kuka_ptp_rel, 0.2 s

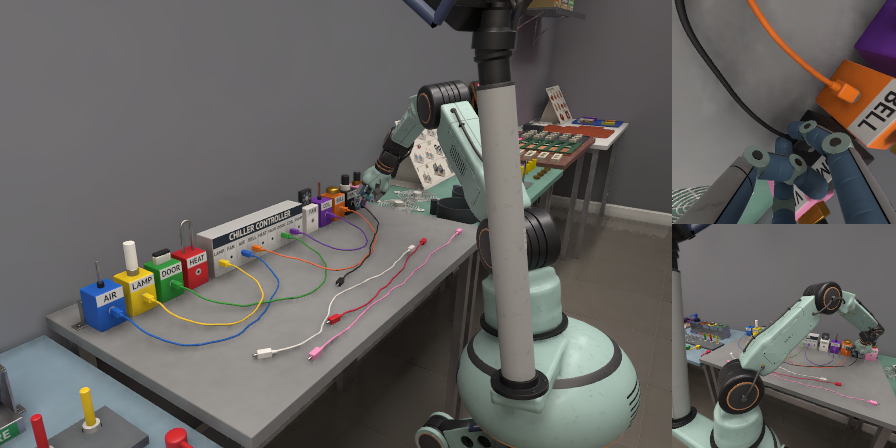R joints 41 38 75 38 43 -65, 551 -391 857, 47 0 -88, 88 1 47, 17, tips 0 28 102, 11 6 149, -7 4 147. Torso joints 149. Base. Camera -253 933 1354, 53 -77 -34, -82 -57 1

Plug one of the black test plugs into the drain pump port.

PTP_REL {A1 0.07, A2 -0.15, A3 0.23, A4 0.15, A5 -0.04, A6 -0.20}
GRIP(12.1)
